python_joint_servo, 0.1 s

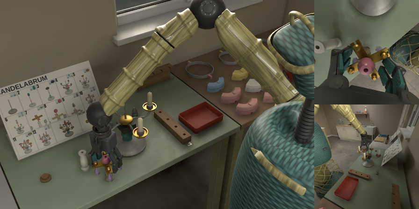R joints 131 -8 48 98 -42 -49 144, 620 228 94, 0 0 -100, -96 -29 0, 80. Torso joints 519. Camera -168 734 1062, 57 -56 -61, -71 -71 -1
arm.servo_j([2.283, -0.145, 0.838, 1.711, -0.726, -0.853, 2.507])
arm.gripper.move(0.080)
torso.move(0.519)

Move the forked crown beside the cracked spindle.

arm.gripper.move(0.095)
